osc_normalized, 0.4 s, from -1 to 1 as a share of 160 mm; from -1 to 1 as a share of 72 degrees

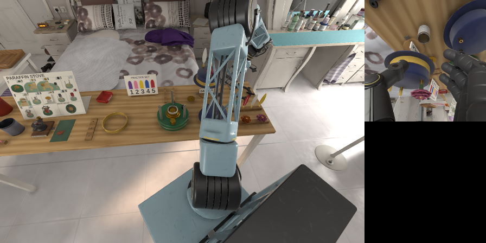R 536 -582 234, 33 24 -91, -57 82 1, 69, tips 0 -47 176, 30 45 178, 0 45 178, -30 45 178. Base. Camera 2 160 871, 50 -35 -79, -57 -82 0

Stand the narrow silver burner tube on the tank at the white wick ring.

[0.015, -0.069, -0.479, 0.021, 0.003, -0.032, 0.09, 0.000, 0.000, 0.000, 0.000, 0.000, 0.000, 0.000, 0.000, 0.000, 0.000, 0.000, 0.000, 0.000, 0.000, 0.000]
